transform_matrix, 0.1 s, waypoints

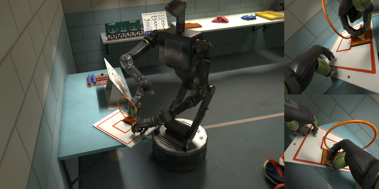R 538 20 768, 8 6 -100, 98 -20 6, 18, tips 14 30 124, 24 64 126, 7 63 125, -10 40 66, -21 39 60. L 631 137 739, 26 -32 -91, -57 71 -41, 30, tips 15 -24 124, 24 -69 125, 6 -70 125, -10 -40 66, -22 -39 59. Base. Camera 1428 1037 1724, -59 -62 -51, -70 71 -6
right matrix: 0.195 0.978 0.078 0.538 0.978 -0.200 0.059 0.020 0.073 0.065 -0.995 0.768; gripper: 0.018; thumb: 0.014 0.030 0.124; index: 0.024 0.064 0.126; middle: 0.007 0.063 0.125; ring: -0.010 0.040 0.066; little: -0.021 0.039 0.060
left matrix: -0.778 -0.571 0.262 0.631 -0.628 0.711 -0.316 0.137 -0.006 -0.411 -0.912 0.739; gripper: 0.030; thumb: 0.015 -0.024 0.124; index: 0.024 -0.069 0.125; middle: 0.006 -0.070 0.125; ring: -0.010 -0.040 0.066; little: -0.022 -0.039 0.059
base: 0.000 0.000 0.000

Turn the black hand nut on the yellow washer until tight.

right matrix: 0.633 0.770 0.081 0.539 0.768 -0.638 0.059 0.021 0.096 0.025 -0.995 0.768; gripper: 0.002; thumb: 0.017 0.048 0.118; index: 0.023 0.054 0.123; middle: 0.006 0.056 0.122; ring: -0.010 0.040 0.063; little: -0.021 0.039 0.057
left matrix: -0.784 -0.563 0.261 0.628 -0.620 0.719 -0.314 0.139 -0.011 -0.408 -0.913 0.729; gripper: 0.042; thumb: 0.014 -0.012 0.125; little: -0.021 -0.039 0.060
